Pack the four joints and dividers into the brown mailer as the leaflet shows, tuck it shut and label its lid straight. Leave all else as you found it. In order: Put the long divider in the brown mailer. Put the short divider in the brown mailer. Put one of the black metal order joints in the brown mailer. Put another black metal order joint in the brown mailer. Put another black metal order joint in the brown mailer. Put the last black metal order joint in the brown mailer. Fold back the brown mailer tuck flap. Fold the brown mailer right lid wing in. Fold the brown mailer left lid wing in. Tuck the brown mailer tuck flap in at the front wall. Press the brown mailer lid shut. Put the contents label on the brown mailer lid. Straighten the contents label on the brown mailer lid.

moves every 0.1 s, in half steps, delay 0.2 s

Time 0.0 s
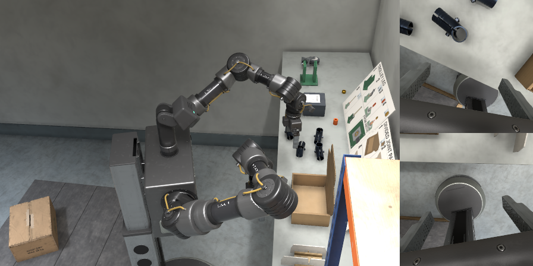C538 R533803525500600500508500400110e537724464 L583813634500600500508500400110e527731660

hold
R500496500 L500498500
R500490500e500490500 L500490500e500490500
R500480500e500480500 L500480500e500480500
R500470500e502468499 L500468500e500468500
R498460501e500460500 L500460500e500460500
R500450500e498452499 L500448500e499452498
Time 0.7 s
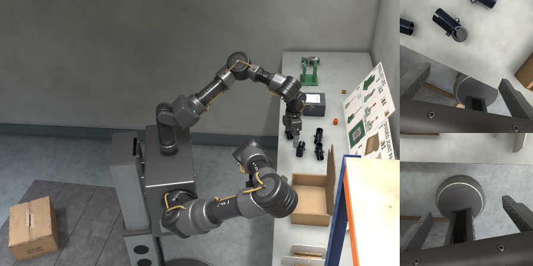C538 R533801525500600500508500400110e537721464 L583811634500600500508500400110e527728660

R500440500e495448497 L500440500e497448497
R499444498e496450499 L499444498e498450499
R498450499e498452501 L498450499e500452500
R498456501e502454501 L498456501e500454500
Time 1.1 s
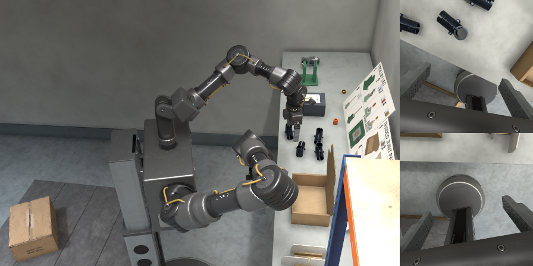C538 R533791525500600500508500400110e536711463 L583801634500600500508500400110e527718660

R501454502e500454500 L501454502e500452500
R500456500e500456500 L501456502e500456500
R500456500e500456500 L500456500e500456500
R499454498e500456500 L499454498e500456500
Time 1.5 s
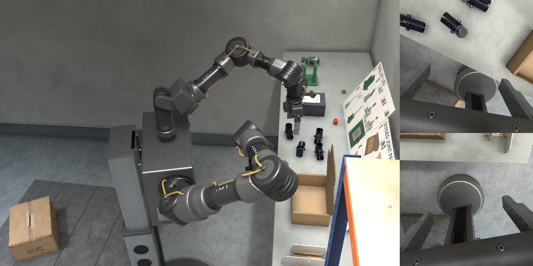C538 R533781525500600500508500400110e536702463 L583791634500600500508500400110e527709660

R500454500e500454500 L499454498e500454500
R500454500e500454500 L500454500e500454500
R500458500e502456501 L498458501e501456502
R500454500e500454500 L500454500e501454502
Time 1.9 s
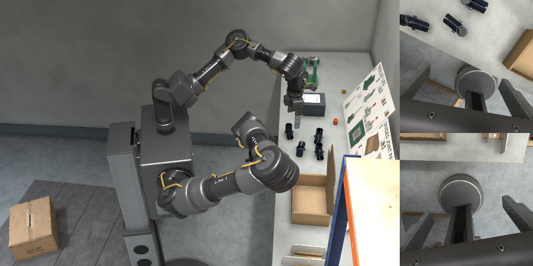C538 R533774525500600500508500400110e536694463 L583783634500600500508500400110e527701660

R500452500e500452500 L500450500e500452500
R500452500e500452500 L500452500e500452500
R498452501e500452500 L498452501e500452500
R498452501e500452500 L500454500e500454500
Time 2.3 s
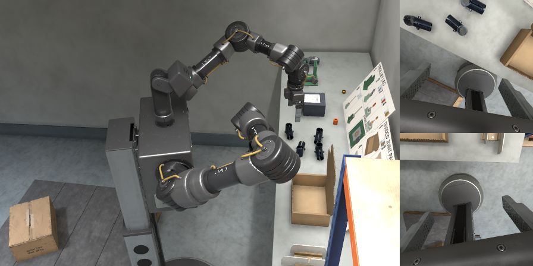C538 R533765525500600500508500400110e536685463 L583775634500600500508500400110e527692660

R500454500e500452500 L500454500e500454500
R500452500e500452500 L500452500e500452500
R500452500e500452500 L500452500e500452500
R500454500e502454499 L500452500e500452500
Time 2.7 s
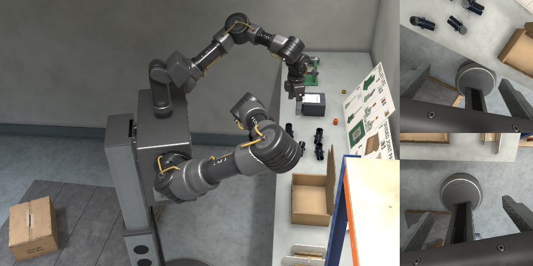C538 R533756525500600500508500400110e536676463 L583766634500600500508500400110e527683660

R500454500e502454499 L500454500e500454500
R500454500e502454499 L500454500e500454500
R500456500e502454501 L500458500e501456502
R500466500e505460503 L498466501e503460503
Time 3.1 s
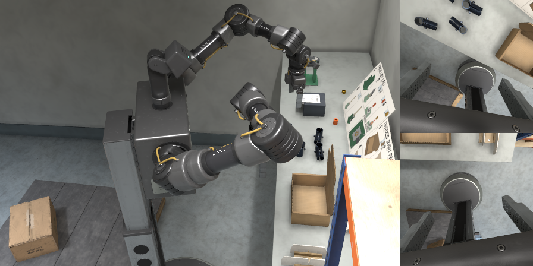C538 R533746525500600500508500400110e536667463 L583756634500600500508500400110e527674660

R498478501e504472501 L498476501e503472503
R500488500 L500488500e501486502
hold
hold
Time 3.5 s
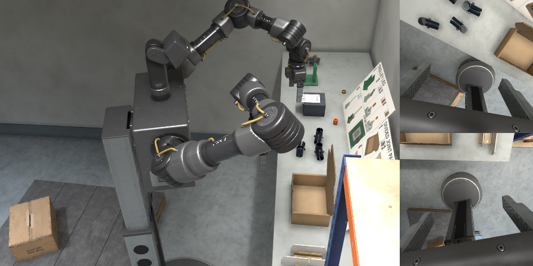C538 R533741525500600500508500400110e537662464 L583751634500600500508500400110e528669660

R499498498
hold
hold
B500500501
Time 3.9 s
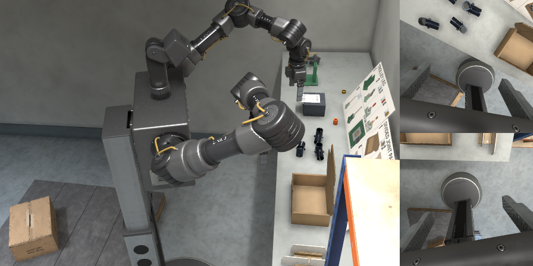C538 R533741525500600500508500400110e537662463 L583751634500600500508500400110e527669660

B500500506
B500500514
B500500524
R499500504 B500500532
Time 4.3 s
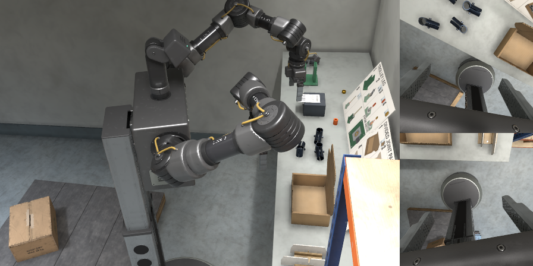C538 R534741526500600500510500400110e539661465 L581751636500600500510500400110e526669662

L497500505 B500500541
B500500548
R499498502 B500500556
L499498502 B500500562
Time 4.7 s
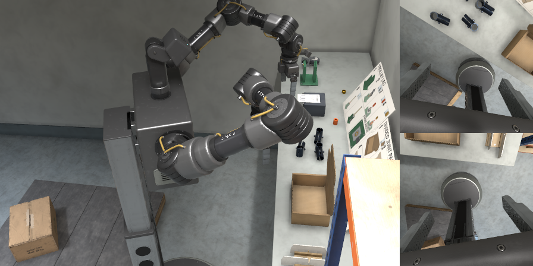C538 R536741537500600500520500402110e548662476 L572751651500600500520500402110e514669671

B500500569
B500500573
R499500502 B500500578
L496500501 B500500581
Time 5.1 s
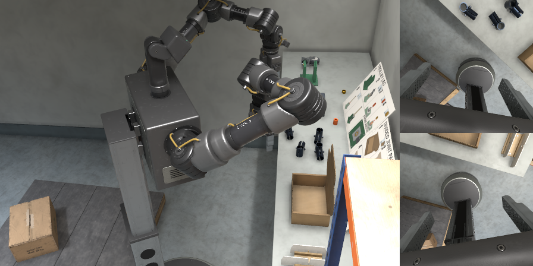C538 R538741553500600500536500407110e561661498 L555751671500600500536500407110e490668682

B500500585
B500500587
B500500588
B500500588
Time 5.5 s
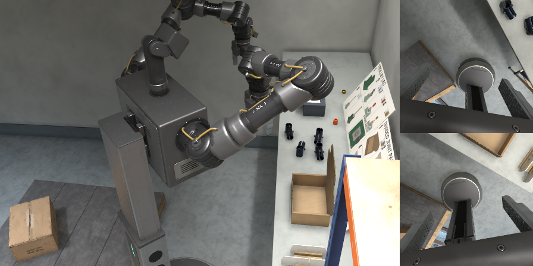C538 R536741579500600500559500419110e571662528 L520751697500600500559500420110e459669690

B500500586
B500500585
B500500583
B500500581
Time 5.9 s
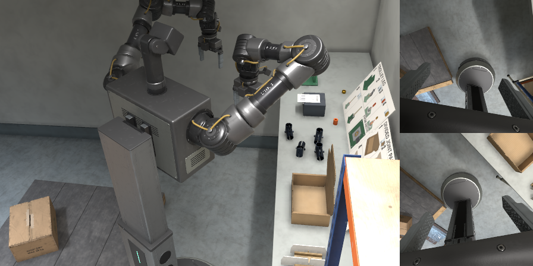C538 R528741599500600500575500434110e574662561 L487751711500600500575500434110e425669691

B500500575
B500500570
B500500565
B500500558
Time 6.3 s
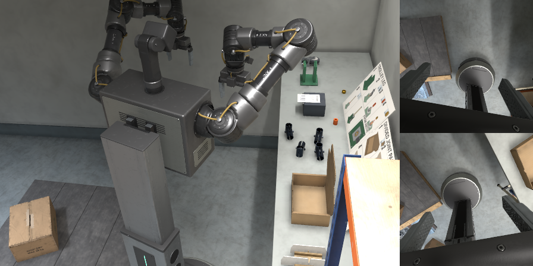C538 R515741619500600500589500455110e570661590 L448751717500600500589500455110e396669684

L504498499 B500500551
B500500543
B500500535
R504498499 L504500499 B500500527
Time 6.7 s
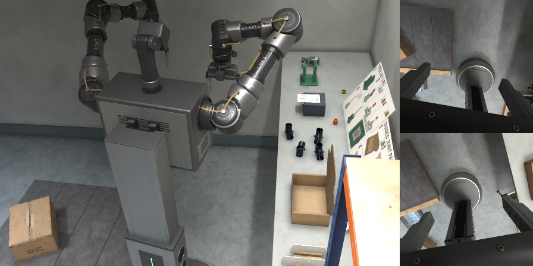C538 R506741628500600500595500467110e563661609 L426751717500600500595500467110e378668676

B500500518
R503500497 B500500508
L504498499 B505500502
B517500500
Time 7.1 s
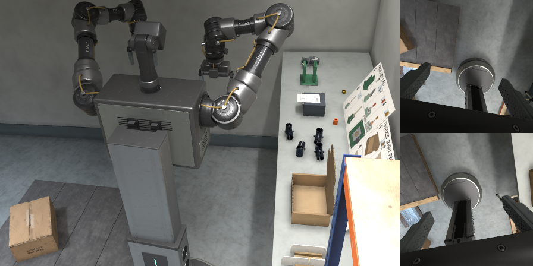C538 R501741632500600500597500474110e560661616 L415751715500600500597500474110e371669672

R503500503 B533500500
B546500500
B554500500
B557500500
